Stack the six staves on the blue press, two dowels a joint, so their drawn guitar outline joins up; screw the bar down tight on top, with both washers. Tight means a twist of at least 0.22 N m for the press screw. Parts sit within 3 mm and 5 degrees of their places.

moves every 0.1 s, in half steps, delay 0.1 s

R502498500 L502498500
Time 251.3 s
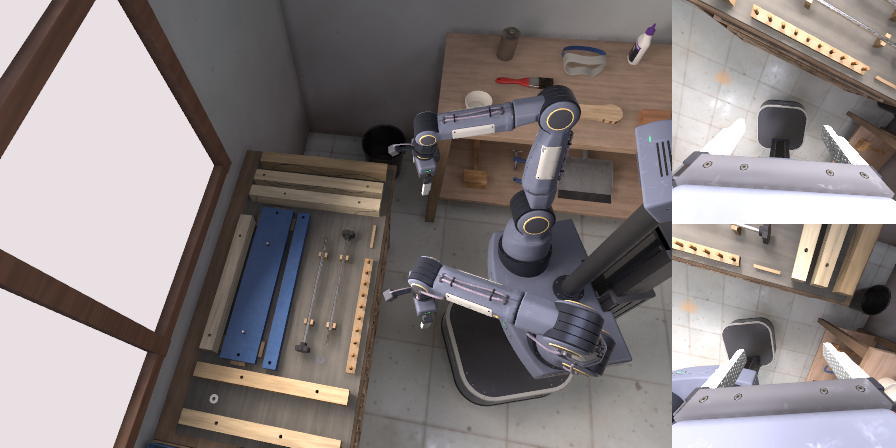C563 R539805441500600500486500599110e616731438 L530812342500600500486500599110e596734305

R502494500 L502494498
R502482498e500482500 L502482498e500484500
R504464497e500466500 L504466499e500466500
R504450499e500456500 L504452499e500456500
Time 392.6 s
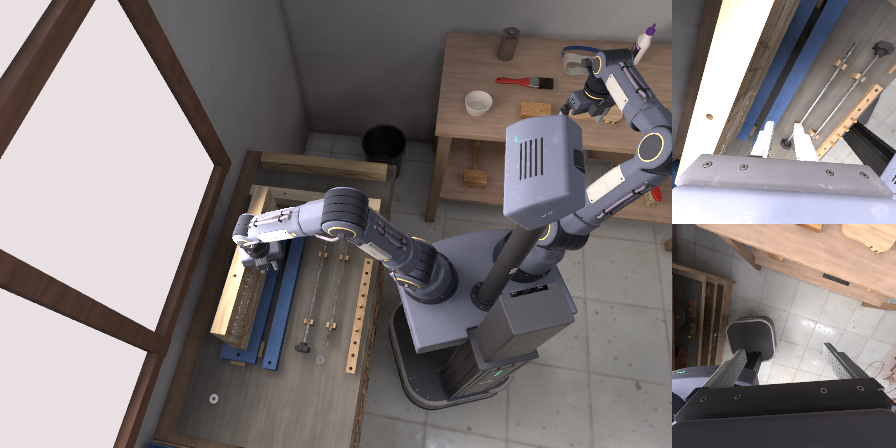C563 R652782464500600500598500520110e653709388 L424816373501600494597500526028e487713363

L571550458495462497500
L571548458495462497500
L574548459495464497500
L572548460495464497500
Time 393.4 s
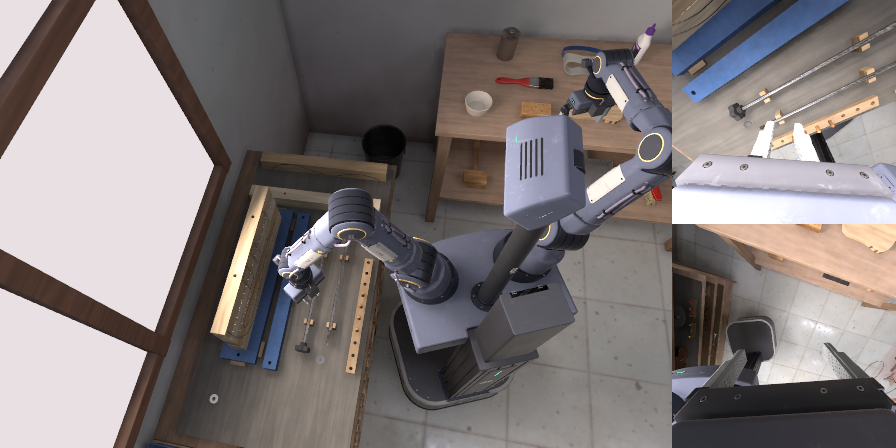C563 R652782464500600500598500520110e653709388 L454837356509599491569500573028e489712362

L572550460497462494500
L572550460497462494500
L570548462497464496500
L572548462497462496500
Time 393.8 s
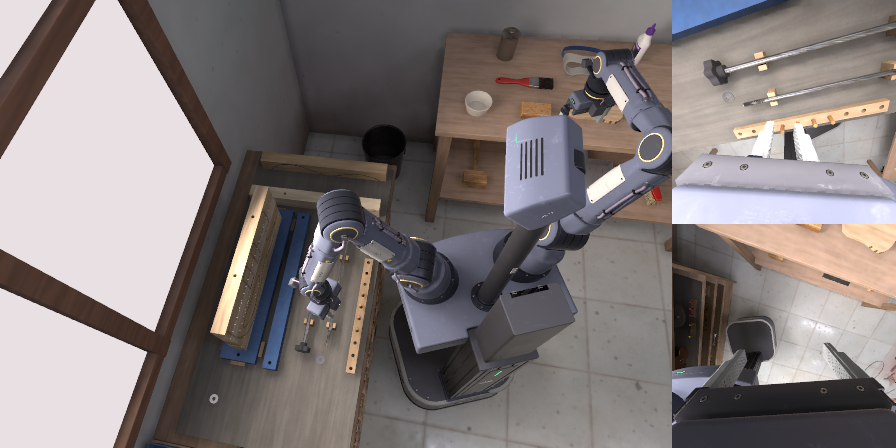C563 R652782464500600500598500520110e653709388 L469847348515599492546500589028e483716363

L567546465499466494500
L552536472499472496500
L537524481500482498500
L519510490500490498500
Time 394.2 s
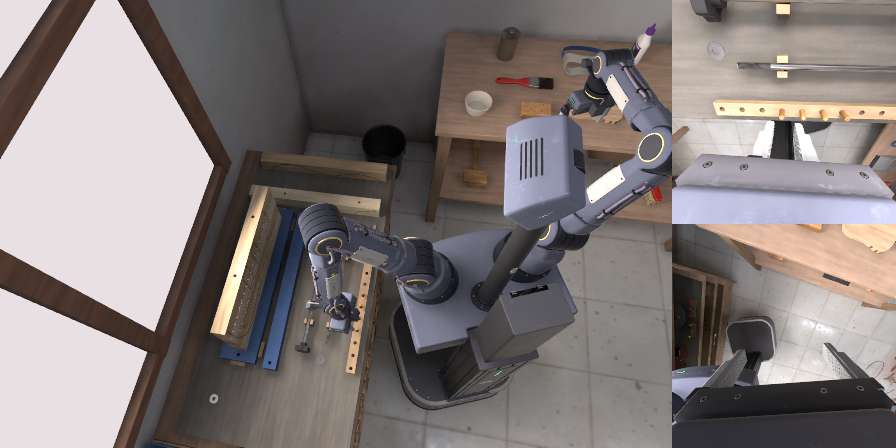C563 R652782464500600500598500520110e653709388 L482857341520598495523500597028e473723358

L507502497
L500500498500500500500
hold
hold
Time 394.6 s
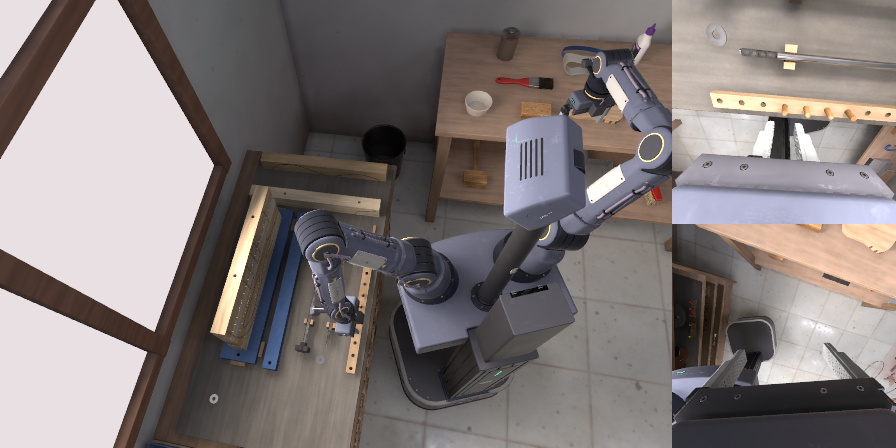C563 R652782464500600500598500520110e653709388 L484858340521598496519500598028e472724356

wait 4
L498500500
hold
L500502500
hold
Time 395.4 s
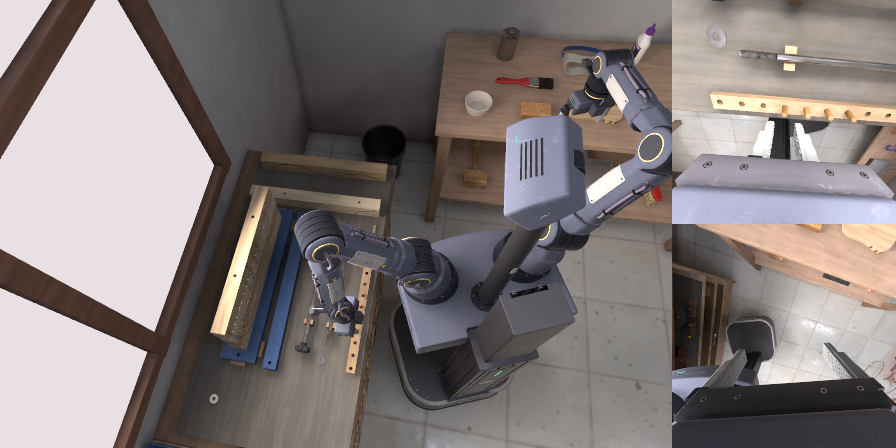C563 R652782464500600500598500520110e653709388 L484859340521598496519500598028e471724356

hold
L500510500
L502522500
L502536500
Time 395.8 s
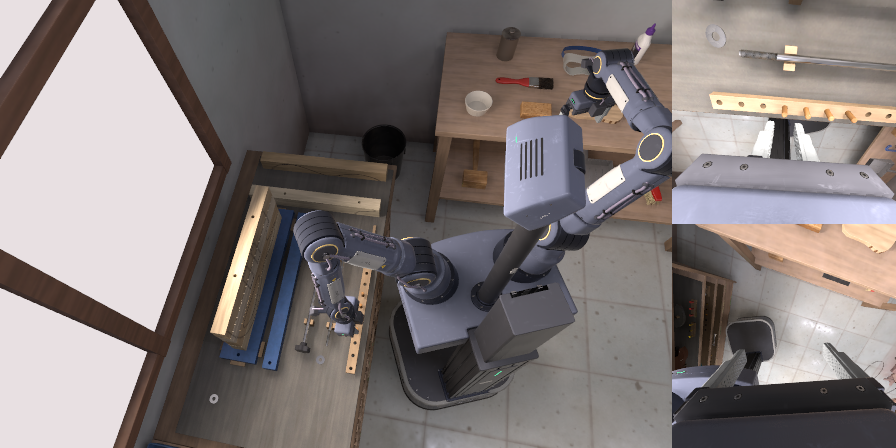C563 R652782464500600500598500520110e653709388 L484860340521598496519500598028e470725355

L500544500
L500540500
L502530500
L502514500
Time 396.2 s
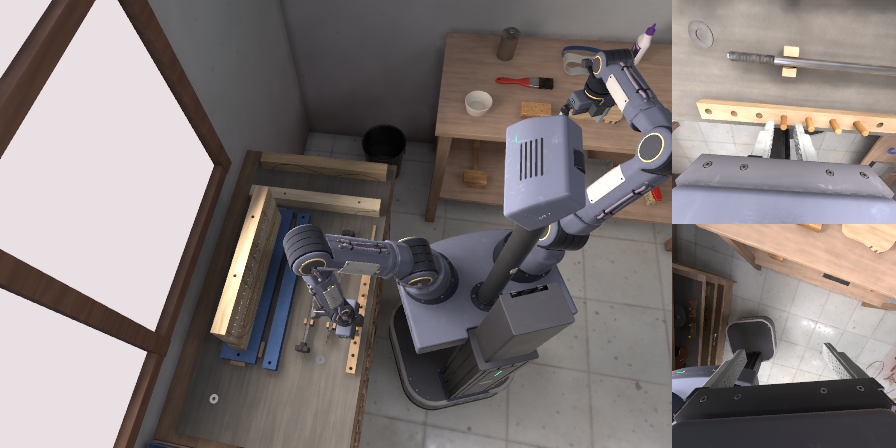C563 R652782464500600500598500520110e653709388 L484868340521598496519500598028e463733351

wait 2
L500498498500500500472
hold
L500500500
L502500500
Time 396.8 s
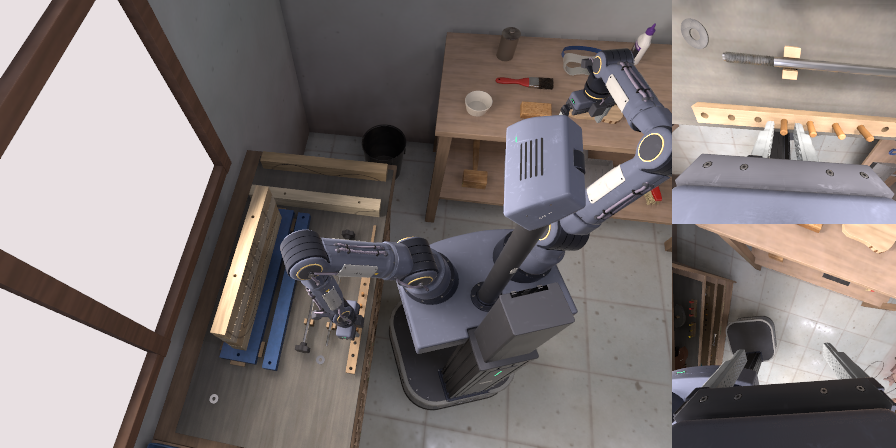C563 R652782464500600500598500520110e653709388 L484870340521598496519500598028e462735350

hold
hold
hold
hold
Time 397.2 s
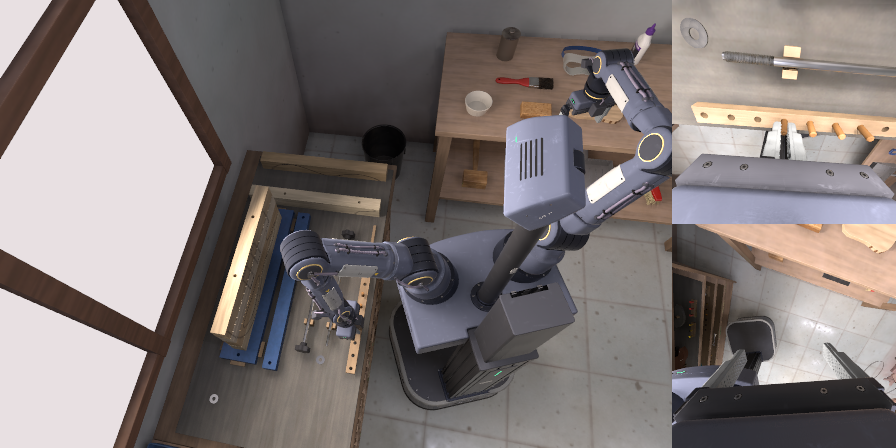C563 R652782464500600500598500520110e653709388 L484870340521598496519500598009e462735350

L500496500
L500482500
L500466500
L502458500
L502462500
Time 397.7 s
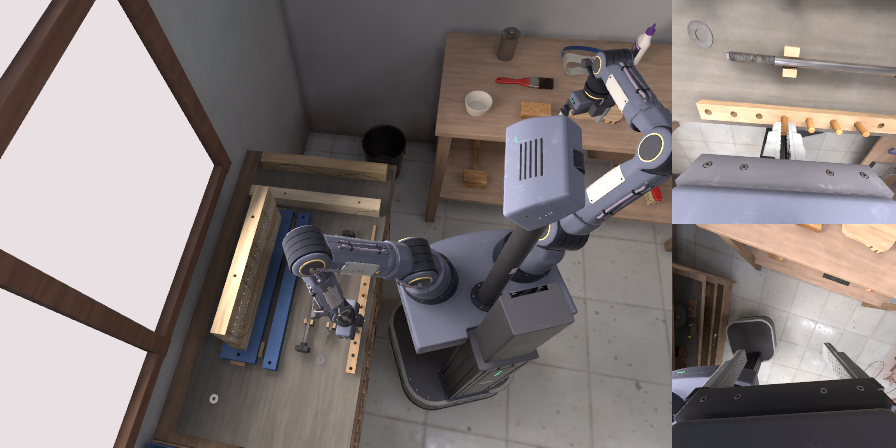C563 R652782464500600500598500520110e653709388 L484866340521598496519500598009e464732352

L502476500
hold
L500498498
hold
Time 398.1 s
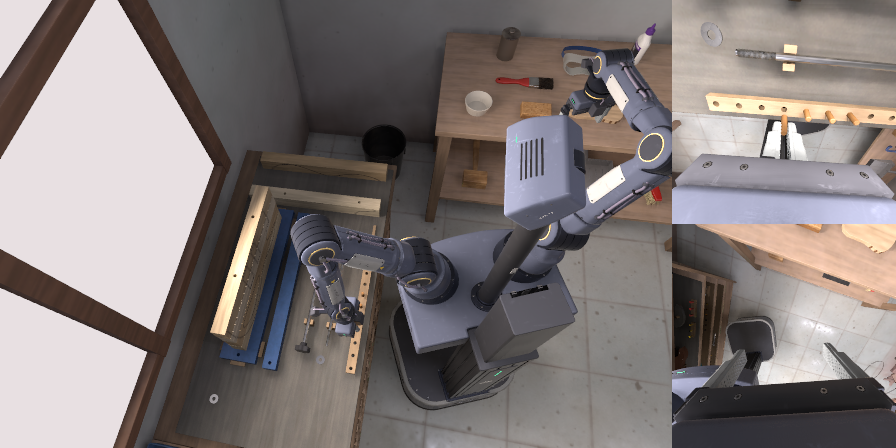C563 R652782464500600500598500520110e653709388 L484861340521598496519500598009e469727355

hold
L500484500
L496464501
L479442506
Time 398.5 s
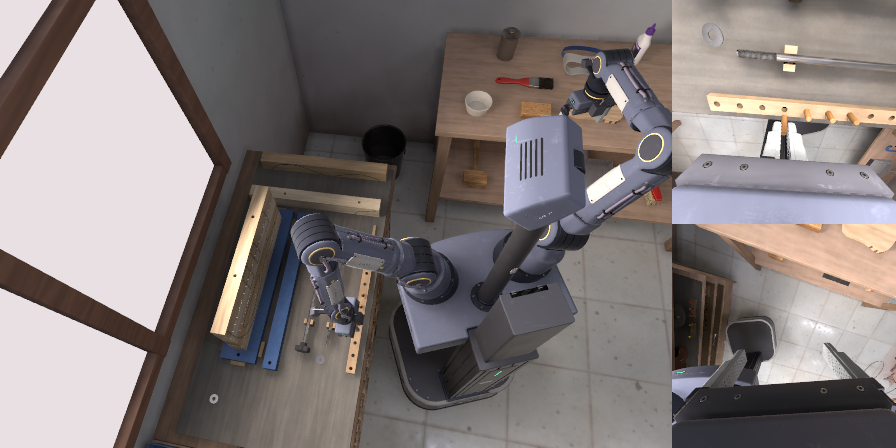C563 R652782464500600500598500520110e653709388 L484860340521598496519500598009e470726355

L458430514
L433430523
L415434526
L410438528
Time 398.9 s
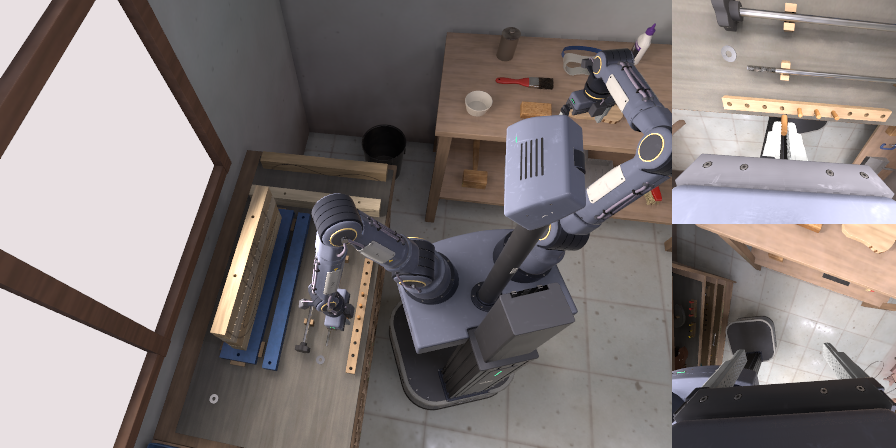C563 R652782464500600500598500520110e653709388 L475847343520598496519500598009e483715361

L406438530
L406438532
L406438532
L406438530
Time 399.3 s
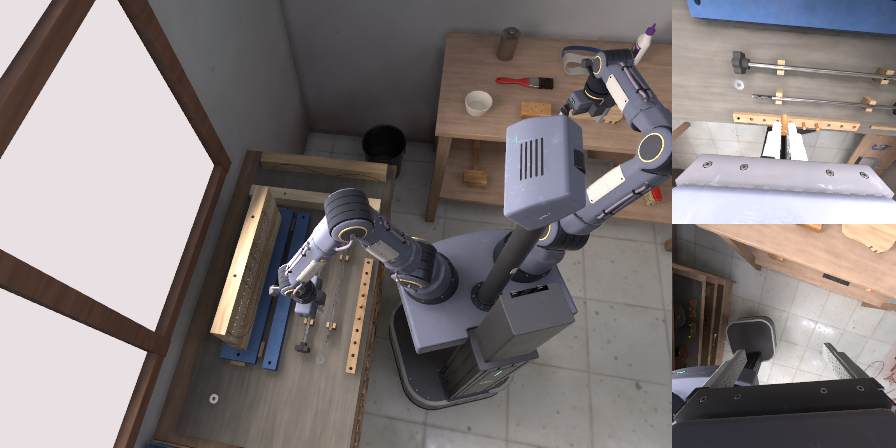C563 R652782464500600500598500520110e653709388 L456833349521598496519500598009e489712362

L404438531
L406440530
L408440532
L406440532
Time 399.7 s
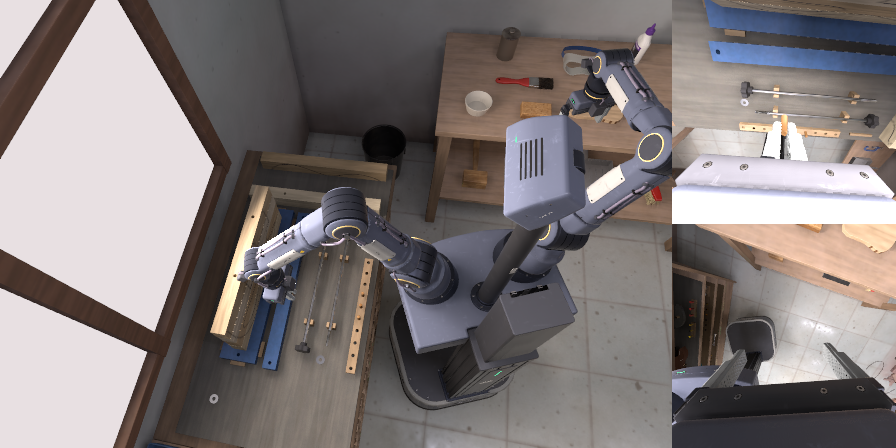C563 R652782464500600500598500520110e653709388 L437820356521598496519500598009e485714364

L408442530
L404444531
L400450531e440544518
L400468531e432558517
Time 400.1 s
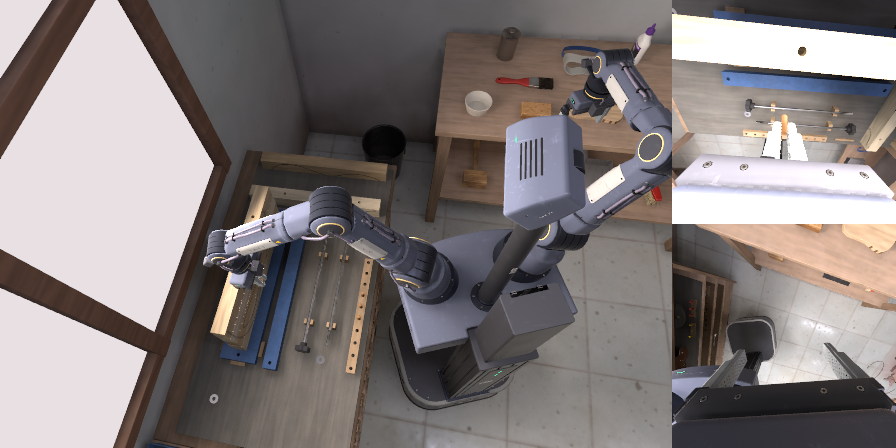C563 R652782464500600500598500520110e653709388 L417808363521598496519500598009e477720368

L404484531
L424498527
L452504515
L477502507
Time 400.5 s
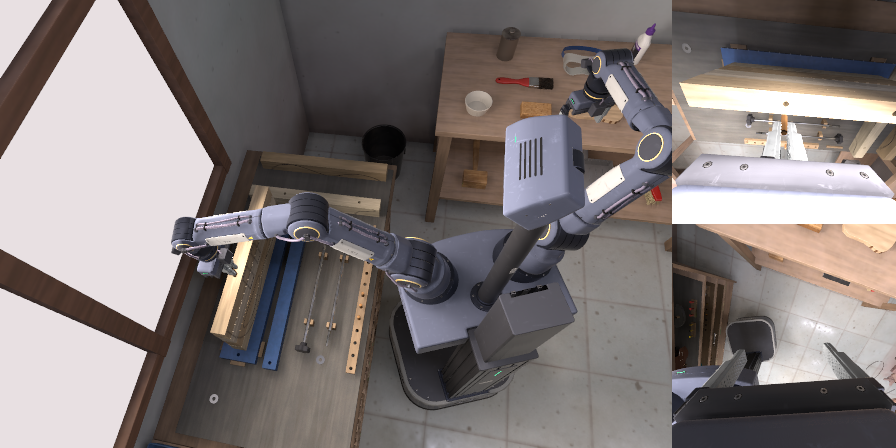C563 R652782464500600500598500520110e653709388 L398803369521598496519500598009e463733372

hold
hold
L504500497
hold
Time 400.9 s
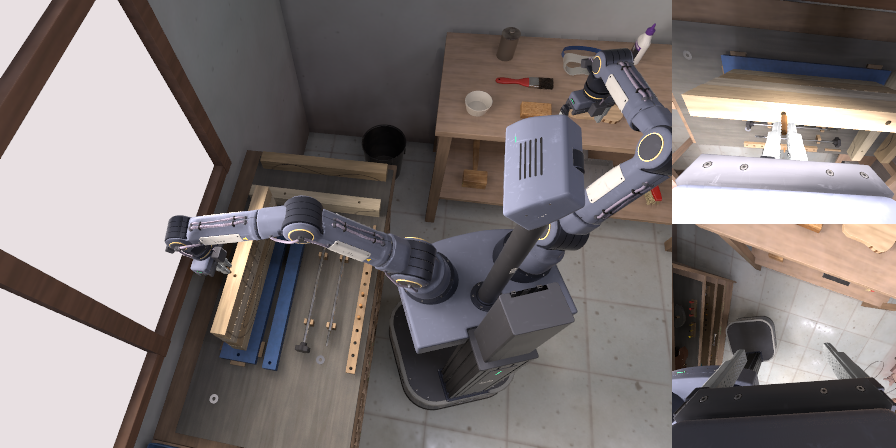C563 R652782464500600500598500520110e653709388 L395803370521598496519500598009e460736372

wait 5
L502496498
hold
hold
hold
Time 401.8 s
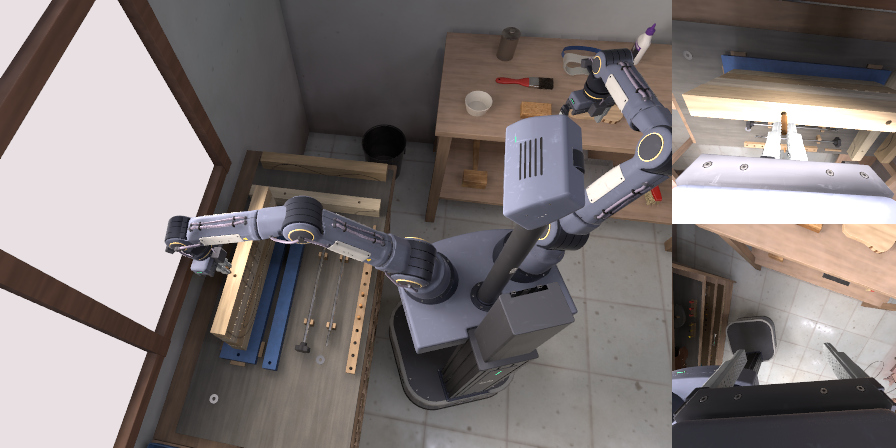C563 R652782464500600500598500520110e653709388 L395803370521598496519500598009e460736372

L504498499
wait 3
L507508497
L513518495
L513522495
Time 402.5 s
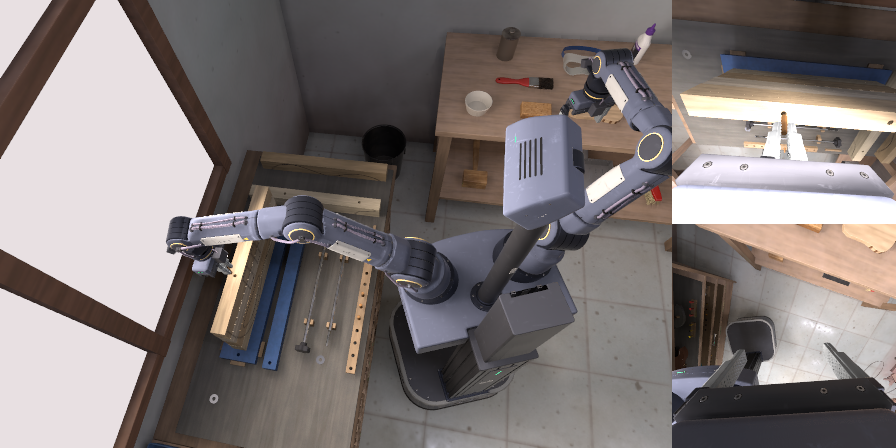C563 R652782464500600500598500520110e653709388 L395805370521598496519500598009e460735372

L509522496
L506522497
L504520499
L504510499
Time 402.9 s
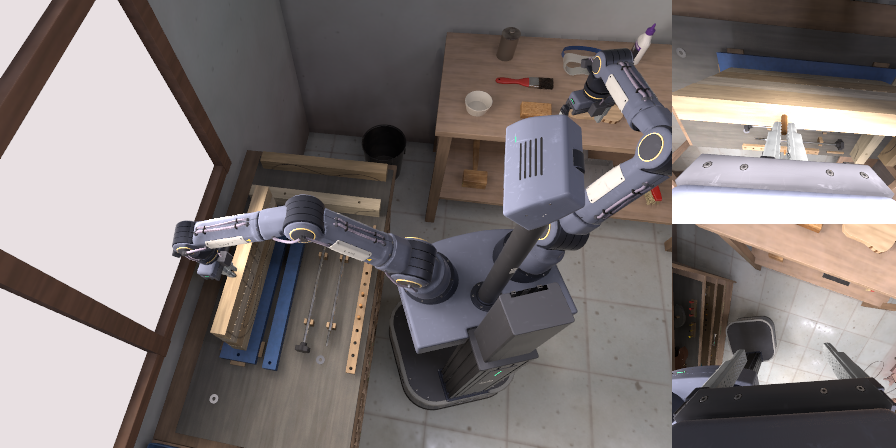C563 R652782464500600500598500520110e653709388 L397810370521598496519500598009e461735372

hold
hold
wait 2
L504504499
L504510499
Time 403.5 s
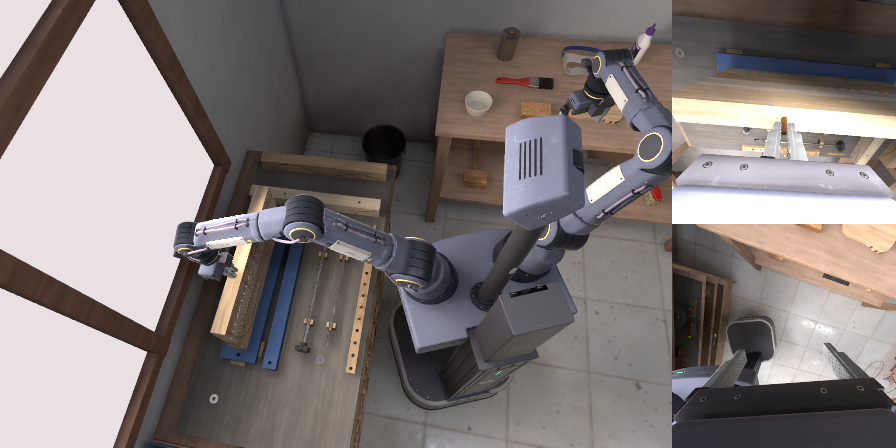C563 R652782464500600500598500520110e653709388 L397811370520598496519500598009e461735372

L502514500
L502514500500500500520
hold
hold
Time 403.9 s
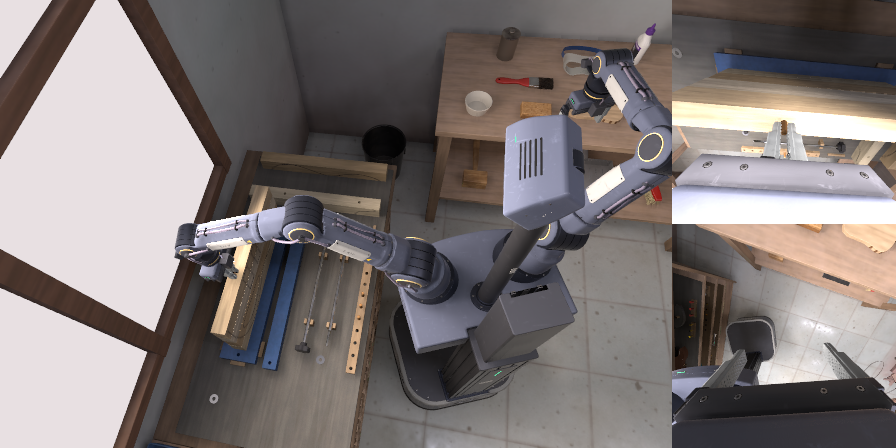C563 R652782464500600500598500520110e653709388 L397814370521598496519500598009e460736373

hold
hold
hold
L502496498
L502482498
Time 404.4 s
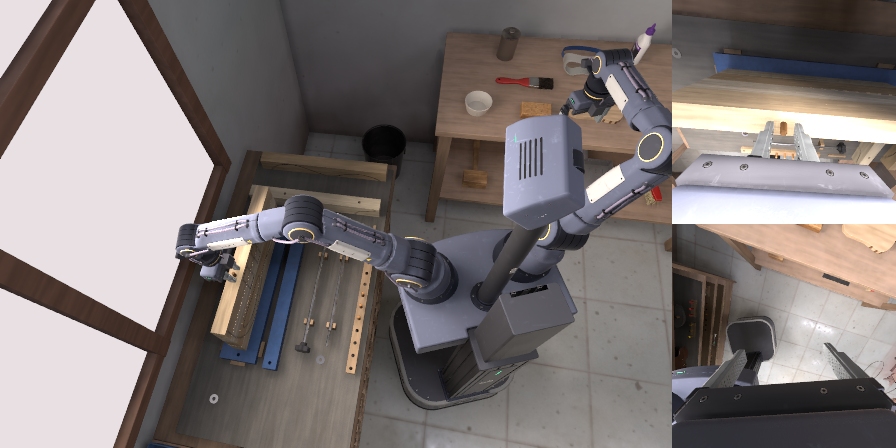C563 R652782464500600500598500520110e653709388 L397814370521598496519500598029e460736373

L506464497
L524454497
L549458499
L577492499
